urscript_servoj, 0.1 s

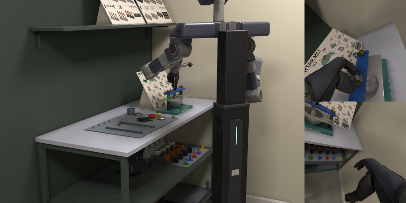R joints 107 13 -61 116 36 -92 -32, 355 -398 151, 0 0 -100, 100 0 0, 84, tips 15 -3 124, 23 96 125, 7 96 125, -10 40 66, -22 39 60. L joints 14 62 -74 74 33 -67 43, 602 -4 165, 2 0 -100, -97 26 -2, 13, tips 14 -31 124, 23 -56 125, 5 -61 125, -10 -43 56, -22 -42 51. Torso joints 707. Base. Camera -1967 1197 644, 91 -36 -20, -37 -93 -1
servoj([1.8602, 0.2339, -1.0588, 2.0303, 0.6307, -1.5987, -0.5618]) # right
rq_move(32) # right
set_thumb([0.015, -0.003, 0.124]) # right
set_index([0.023, 0.096, 0.125]) # right
set_middle([0.007, 0.096, 0.125]) # right
set_ring([-0.010, 0.040, 0.066]) # right
set_little([-0.022, 0.039, 0.060]) # right
servoj([0.2434, 1.0771, -1.2915, 1.2896, 0.5727, -1.1669, 0.7571]) # left
rq_move(222) # left
set_thumb([0.014, -0.031, 0.124]) # left
set_index([0.023, -0.056, 0.125]) # left
set_middle([0.005, -0.061, 0.125]) # left
set_ring([-0.010, -0.043, 0.056]) # left
set_little([-0.022, -0.042, 0.051]) # left
set_torso([0.707])
set_base([0.000, 0.000, 0.0000])

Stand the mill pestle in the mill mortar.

set_index([0.023, 0.097, 0.125]) # right
set_little([-0.021, 0.039, 0.060]) # right
servoj([0.2436, 1.0753, -1.2918, 1.2862, 0.5717, -1.1628, 0.7551]) # left
rq_move(255) # left
set_thumb([0.016, -0.054, 0.116]) # left
set_index([0.021, -0.046, 0.121]) # left
set_middle([0.005, -0.047, 0.118]) # left
set_little([-0.021, -0.042, 0.051]) # left
set_base([0.000, 0.000, 0.0002])
